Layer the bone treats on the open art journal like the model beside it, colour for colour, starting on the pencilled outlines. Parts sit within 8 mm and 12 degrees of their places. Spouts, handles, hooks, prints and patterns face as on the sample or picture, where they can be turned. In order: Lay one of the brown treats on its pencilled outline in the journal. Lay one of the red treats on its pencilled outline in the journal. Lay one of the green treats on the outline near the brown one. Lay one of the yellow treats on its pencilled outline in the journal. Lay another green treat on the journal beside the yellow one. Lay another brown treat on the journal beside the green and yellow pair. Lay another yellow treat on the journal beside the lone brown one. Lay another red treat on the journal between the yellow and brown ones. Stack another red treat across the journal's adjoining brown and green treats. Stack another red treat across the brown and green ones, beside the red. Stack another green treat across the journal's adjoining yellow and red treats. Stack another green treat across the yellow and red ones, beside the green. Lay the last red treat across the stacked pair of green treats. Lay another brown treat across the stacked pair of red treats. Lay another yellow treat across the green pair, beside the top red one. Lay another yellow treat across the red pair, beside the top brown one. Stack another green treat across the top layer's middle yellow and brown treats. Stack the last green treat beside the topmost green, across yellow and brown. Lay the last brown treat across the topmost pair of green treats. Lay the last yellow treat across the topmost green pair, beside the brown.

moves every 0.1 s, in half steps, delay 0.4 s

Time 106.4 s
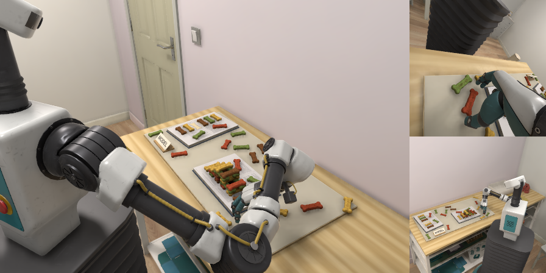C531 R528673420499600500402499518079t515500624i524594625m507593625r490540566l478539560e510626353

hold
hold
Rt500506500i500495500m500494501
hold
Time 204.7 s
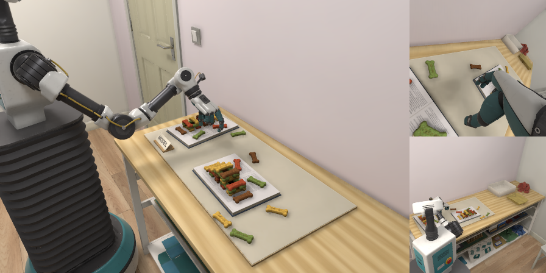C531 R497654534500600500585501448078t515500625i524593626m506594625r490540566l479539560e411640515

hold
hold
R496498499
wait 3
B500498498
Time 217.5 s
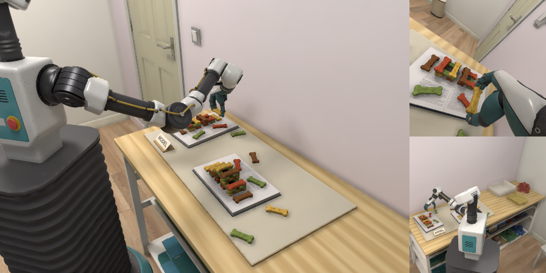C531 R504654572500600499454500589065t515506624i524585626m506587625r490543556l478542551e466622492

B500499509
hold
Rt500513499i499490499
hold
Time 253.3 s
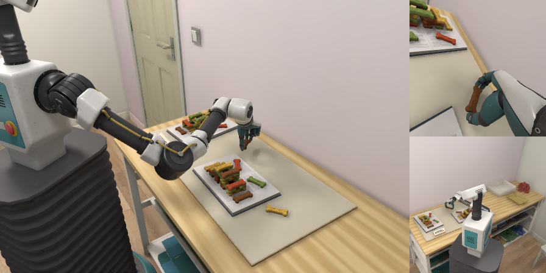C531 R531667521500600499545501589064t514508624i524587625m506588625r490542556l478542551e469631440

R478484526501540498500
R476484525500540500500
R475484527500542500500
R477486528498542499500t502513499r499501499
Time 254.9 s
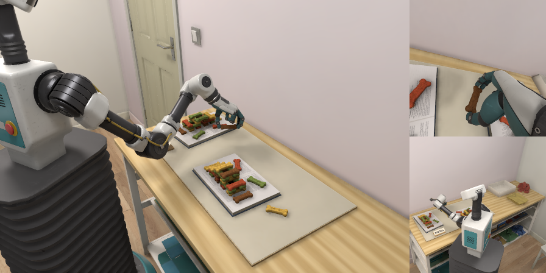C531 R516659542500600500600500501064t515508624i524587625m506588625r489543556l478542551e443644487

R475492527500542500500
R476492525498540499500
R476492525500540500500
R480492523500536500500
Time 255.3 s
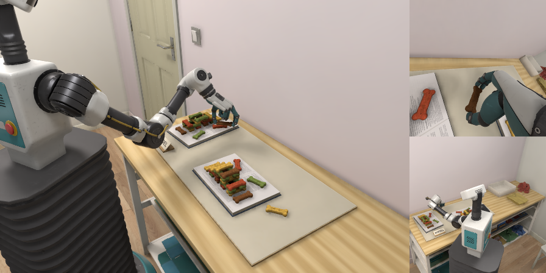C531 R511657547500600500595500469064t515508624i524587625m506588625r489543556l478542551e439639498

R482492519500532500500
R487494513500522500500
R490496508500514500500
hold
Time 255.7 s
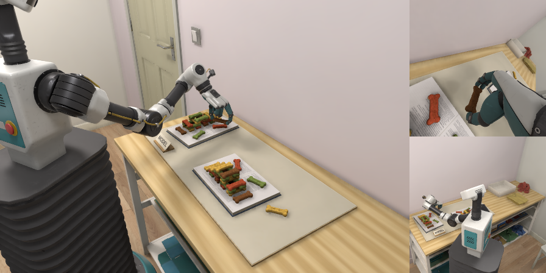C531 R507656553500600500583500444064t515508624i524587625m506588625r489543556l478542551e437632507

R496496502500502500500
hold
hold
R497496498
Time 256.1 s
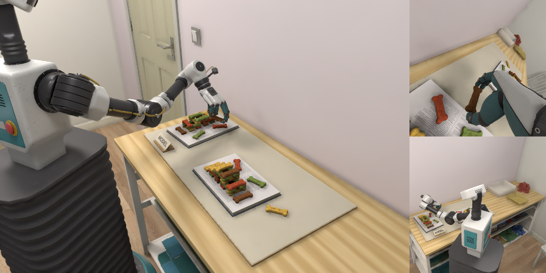C531 R505656556500600500572500431064t515508624i524587625m506588625r489543556l478542551e437626512

hold
hold
B501503499
R498496499 B504511495
B508524490
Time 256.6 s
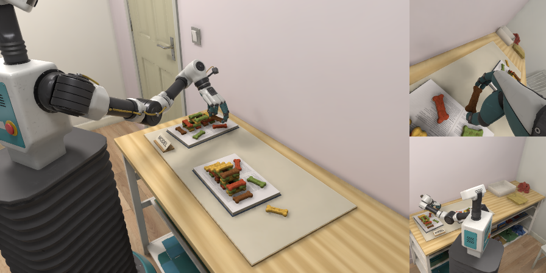C531 R504656556500600500571500430064t515508624i524587625m506588625r489543556l478542551e437625513

B512537485
B515547482
B518554479
B520558476
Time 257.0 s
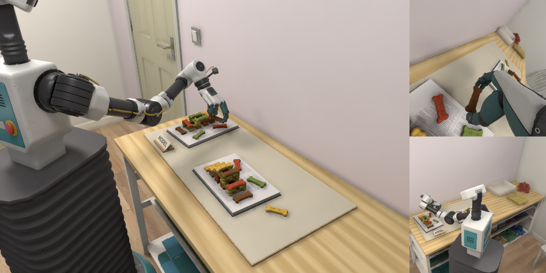C531 R504656556499600500571500430064t515508624i524587625m506588625r489543556l478542551e436625513

B520560475
B520558476
B519554478
B516548480
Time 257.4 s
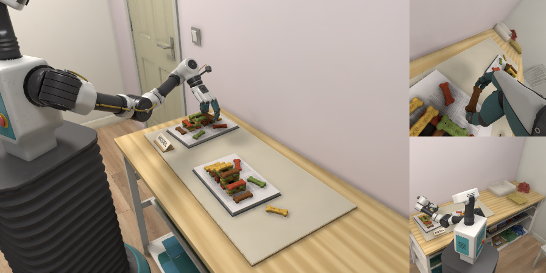C531 R494655564500600500567500426064t515508624i524587625m506588625r489543556l478542551e424625524

B512539484
B509528488
B505516493
hold
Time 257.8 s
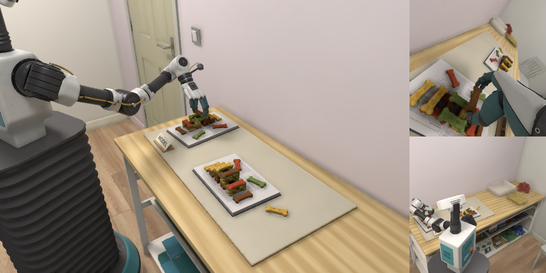C531 R483656573500600500562500421064t515508624i524587625m506588625r489543556l478542551e411625538

hold
hold
hold
hold
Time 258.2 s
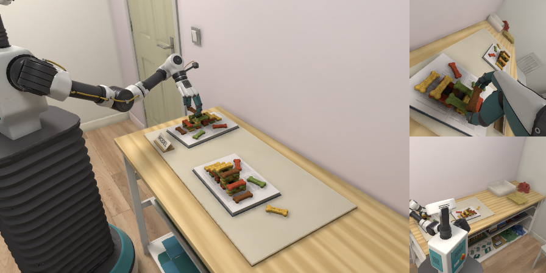C531 R477655578500600499559500419064t515508624i524587625m506588625r489543556l478542551e404625546

hold
hold
hold
hold
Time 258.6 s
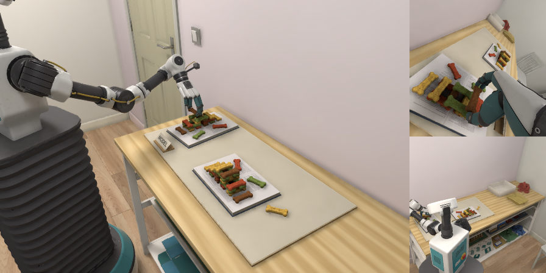C531 R478656577499600500559500419064t515508624i524587625m506588625r489543556l478542551e404625546

R501506498
R503516497501502498500t500513499
R502522496
R500522496
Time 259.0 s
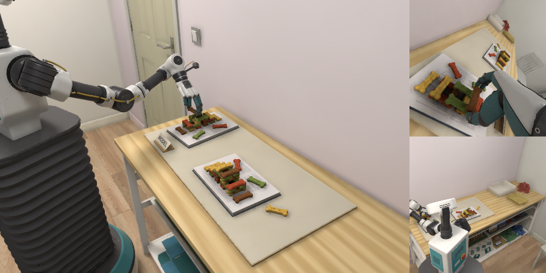C531 R477656578500600500559500419064t515508624i524587625m506588625r489543556l478542551e404625546

R498516499
R498510499
hold
hold
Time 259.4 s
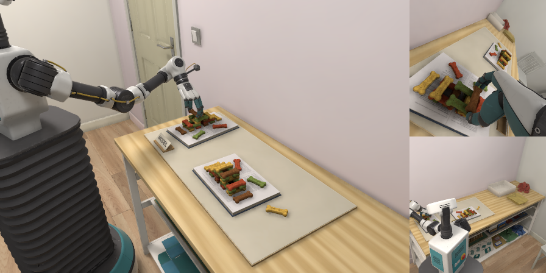C531 R478659577500600500558500419064t514508624i524587625m506588625r489543556l478542551e404626545

hold
Rt501509500i500493500m500497500
Rt500503500i500498500m500499500
R498494499t500499500i500501500m500501500
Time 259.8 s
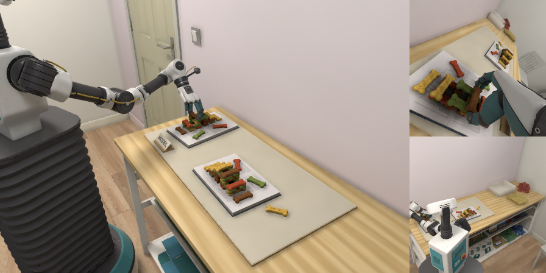C531 R478662577500600500558500419064t514508624i524587625m506588625r489543556l478542551e404626545

R497492501t500497500i500503500m500503500
R496488498t500495500i500505500m500505500
R497484497500498500500t501492500i500506500m500506500r500499504l500498504
R503476488500494500500t501495500i500503500m500502500r500499503l500499503
R512466477500490500500r500498506l501498505
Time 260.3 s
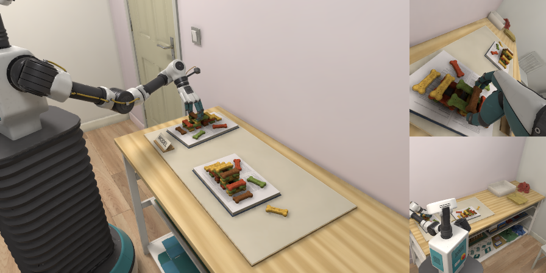C531 R478662577500600500558500419066t514507624i524588625m506589625r489543556l478542551e404626545

R527462455500482500500r500499503l501500503
R540464435500472500500l500500503
R552472418500464500500r500500502l500500502
R559478408500460500500
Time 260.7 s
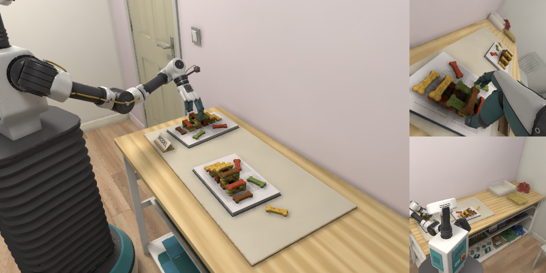C531 R479659577500600500559500420079t515500624i524594625m507594625r490542558l478540554e404627544

R561486403498458499500r500500502l501500501
R561490403498458499500r500500502l501500501
R561496403500456500500r500500502
R560500404500458500500r500500502l500500501
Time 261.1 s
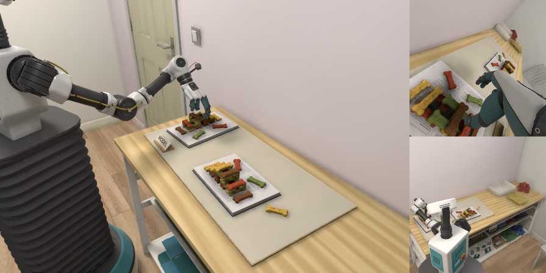C531 R486653565500600500572500431079t515500624i524594625m507593625r490541562l478540557e409632535

R555506413501462498500
R547506425501468498500
R533504447500476500500
R520502465500484500500l501499500
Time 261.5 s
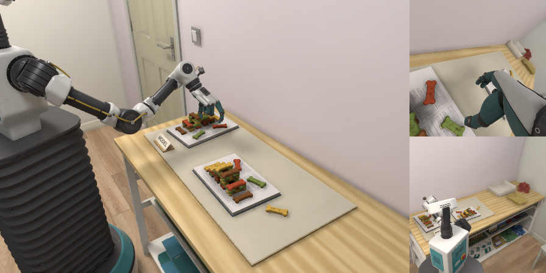C531 R499652546500600500589500454079t515500624i524594625m507593625r490540565l479540559e417637515

R507500484
hold
hold
hold
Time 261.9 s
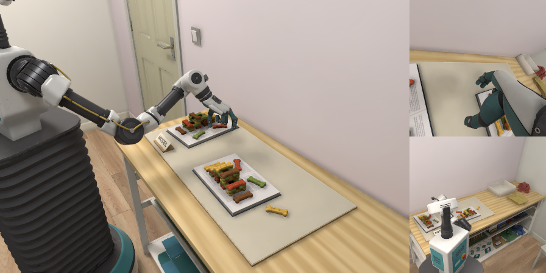C531 R509654531500600500597500476079t515500624i524594625m507593625r490541566l478540559e423636495

B500499500
B498494498
B497488495
B495482493
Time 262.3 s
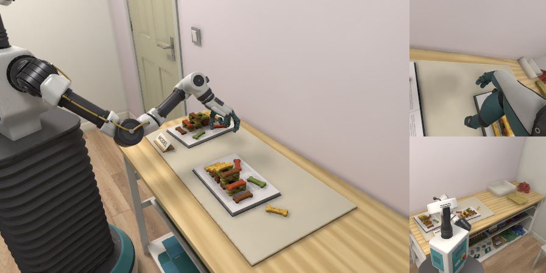C531 R510655529500600500598500479079t515500624i524594625m507593625r490540566l479539559e423635492

B493476491
B492470489
B491466487
B489463486
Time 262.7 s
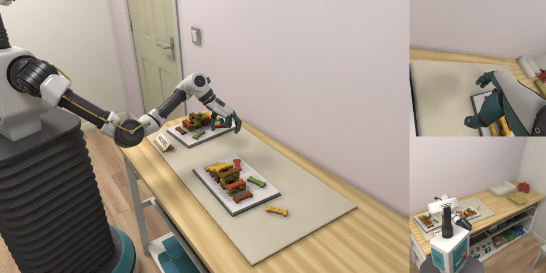C531 R512654525500600500597500478079t515500624i524594625m507593625r490540566l479539559e425635489

B488459484
B488457483
B487455483
B487455483
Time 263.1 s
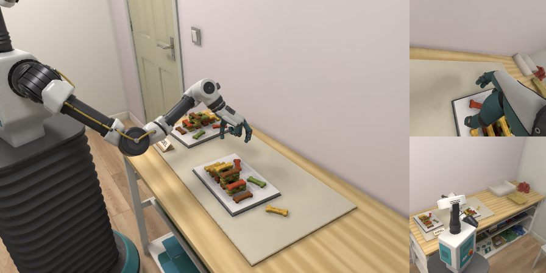C531 R521655507500600500597500474079t515500624i524594625m507593625r490540566l479539559e432635476

B487455483
B487457483
B488459484
B489462485
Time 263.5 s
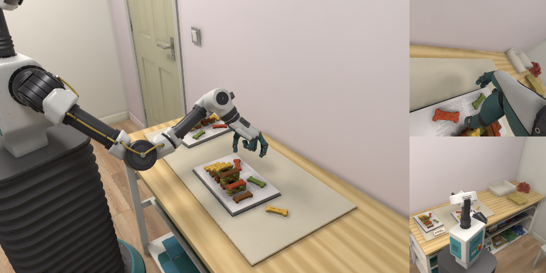C531 R532655482500600500595500470079t515500624i524594625m507593625r490540566l479539559e441635455

B490466487
B491470488
B493475490
B495481493
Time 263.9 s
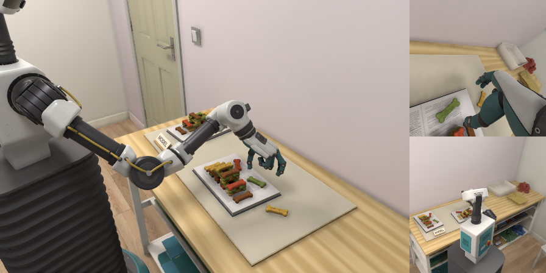C531 R542655456500600500594500465079t515500624i524594625m507593625r490540566l479539559e449635434

B497486495
B498493497
hold
hold
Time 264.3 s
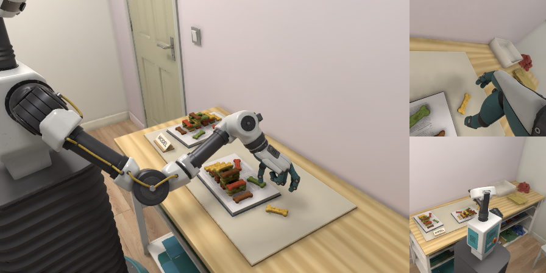C531 R547655438500600500592500462079t515500624i524594625m507593625r490540566l479539559e455635418

hold
hold
hold
hold
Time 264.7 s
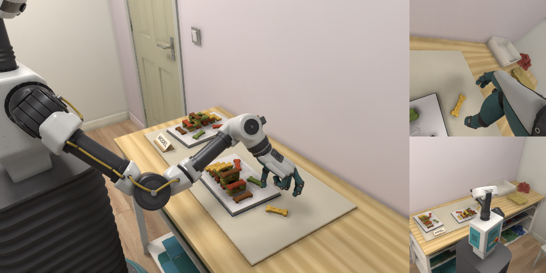C531 R548654435500600500592500461079t515500624i524594625m507593625r490540566l479539559e456635414

hold
hold
R496506501
R498520501
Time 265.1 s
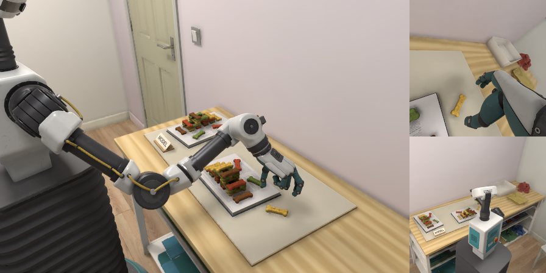C531 R548655435500600500592500461079t515500624i524594625m507593625r490540566l479539559e456635414

R497536503
R497546505500498498500
R497558505
R497562503
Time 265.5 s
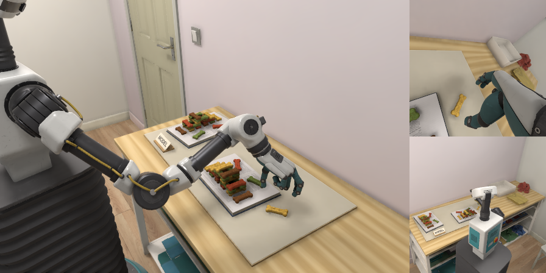C531 R548656435500600500592500461079t515500624i524594625m507593625r490540566l479539559e456635414

R498556501
R496548501
R496538501
R498528501
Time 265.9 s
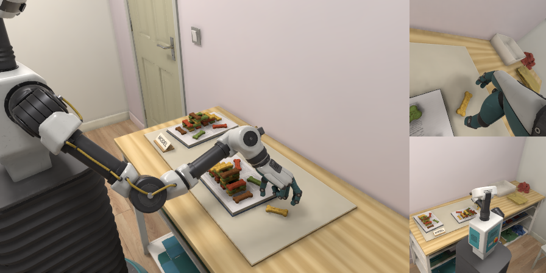C531 R548666435500600500592500462079t515500624i524594625m507593625r490540566l479539559e453638414

R498518501
R498512501
hold
R496502501
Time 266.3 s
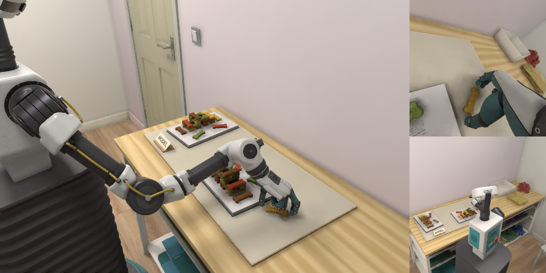C531 R548676436500600500592500462079t515500624i524594625m507593625r490540566l479539559e451641415

Rt500501500m500501501
hold
hold
Rt500507500i500494500m500495500
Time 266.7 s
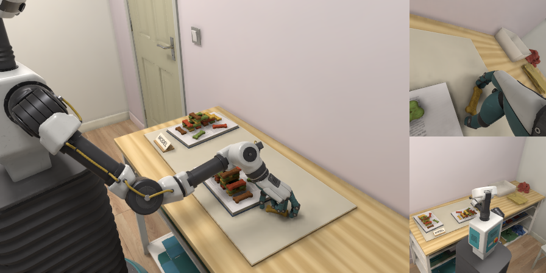C531 R548678436501600500592499462079t515500624i524594625m506593625r490540566l479539559e450641416

hold
Ri500494500
Rt500507500i500494500m500495500
Rt500507500i500494500m500495500
Rt500508500i500494500m500499500
Rt501506501i499499500m500498500
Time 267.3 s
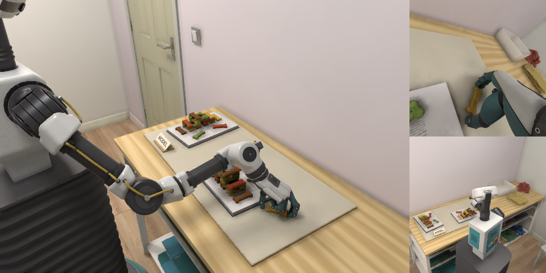C531 R548678436501600500592499462073t515502624i524588625m506592625r490540566l479539559e450642416

Rt501510501i499497500m500496500r500500498l500501499
Rt501514500i499495500m500494500r500500497l501500497
Rt501514500i500494500l501500497
Rt501515500i500493500r500500497l501500497
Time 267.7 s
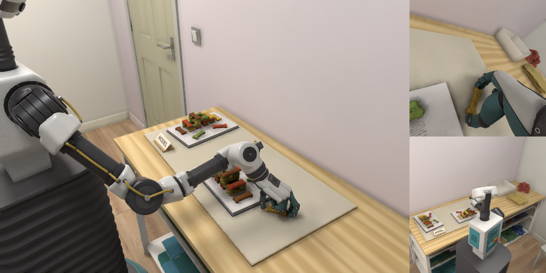C531 R548678436501600500592499462069t514503624i524584625m506591625r490540566l479539559e450642416

Ri499491500m500496500r500500497
Rm500497500l500500498
Rr500500497l500500498
hold
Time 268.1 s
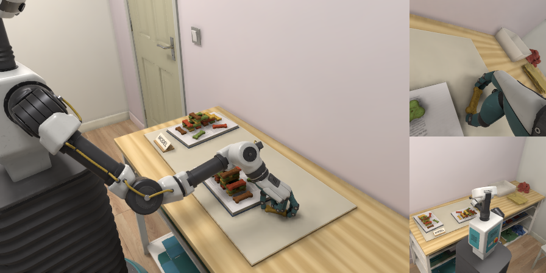C531 R548678436500600500592500462066t514505624i524585625m506588625r490540563l479539557e450641416

Rr500501497l500501498
R498498500498500501500
R498494500
R498490500r500501499l500501499
R496484499500498500500
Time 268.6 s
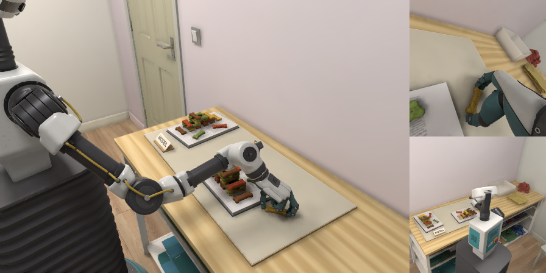C531 R548678436501600500592500462065t514505624i524585625m506587625r490540559l479539554e450641416

R493472502500492500500
R492464506500486500500i499490499r500501499l500501499
R489462512500478500500
R488466514500470500500
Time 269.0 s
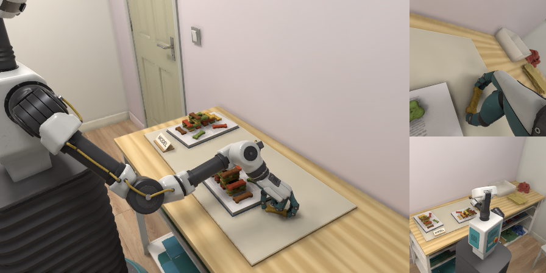C531 R548677436500600499593500462065t514506624i524585626m506587625r490541557l478541552e450641417

R486472517500464500500
R485476519500460500500
R483480519500458500500
R483480519502458500500
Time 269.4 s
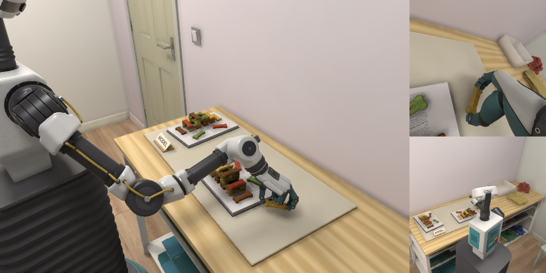C531 R547671437500600499596500473065t514506624i524585625m506587625r490542556l478542551e451641414

R483482519502458500500
R483480519500458500500
R483482520500458500500
R483480520500458500500
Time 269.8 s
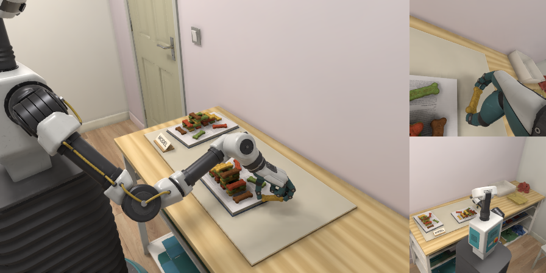C531 R545668441500600499600500499065t514506624i524585625m506587625r490542556l478542551e450640407

R483482519502460500500
R483482519502460500500
R483482519500460500500
R485482521500458500500
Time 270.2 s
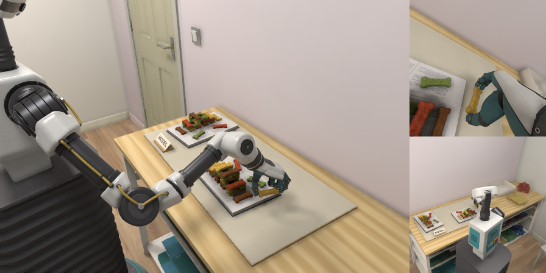C531 R542665445500600499596500528065t514506624i524585625m506587625r490542556l478542551e450637400

R485480519500458500500
R485482519502458500500
R483484519502460500500
R483484519500460500500
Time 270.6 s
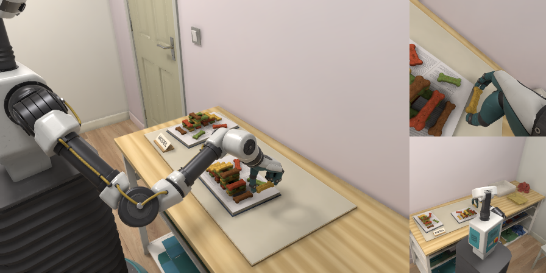C531 R539662448500600499585500553065t514506624i524585625m506587625r490542556l478542551e451634396

R483482519500458500500
R483482520500458502500
R483484520500458502500
R483486520500458500500
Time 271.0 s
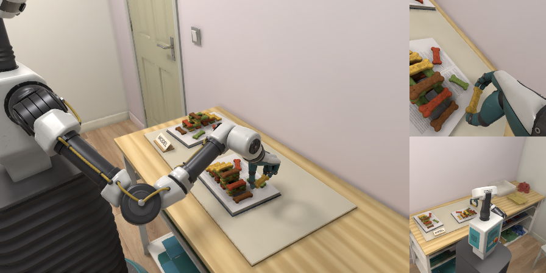C531 R536659452500600500567500574065t514506624i524585625m506587625r490542556l478542551e454630394

R483486519500460500500
R483486519500460500500
R486488517500464500500
R488488516502468500500
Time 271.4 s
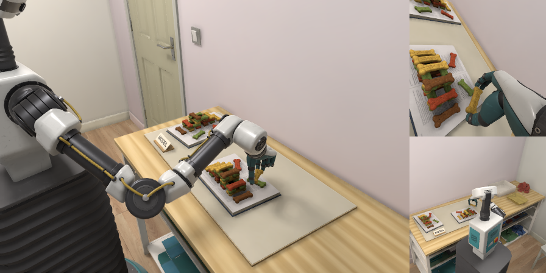C531 R534657456500600499543501590065t514506624i524585625m506587625r490542556l478542551e456628397

R489492510501478502500
R492492506500486500500
hold
R496494501500496500500
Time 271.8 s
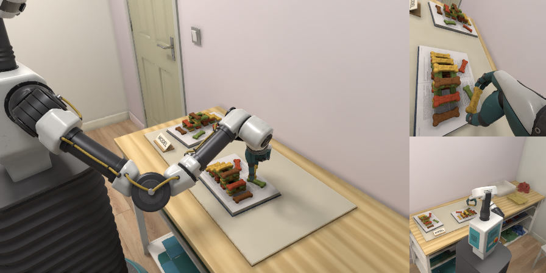C531 R531655459500600499518501598065t514506624i524585625m506587625r490542556l478542551e459627403

hold
R496496499500500500500
hold
hold
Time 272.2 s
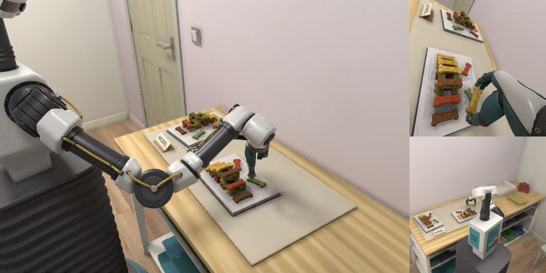C531 R530654460500600500509500600065t514506624i524585625m506587625r490542556l478542551e461627406

R498496501 B500500503
B501500511
B503501523
B504502535
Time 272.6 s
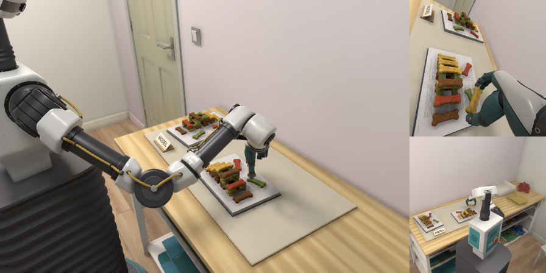C531 R530654460499600500509500600065t514506624i524585625m506587625r490542556l478542551e461627406

B505502546
B506502556
B507503564
B508504570
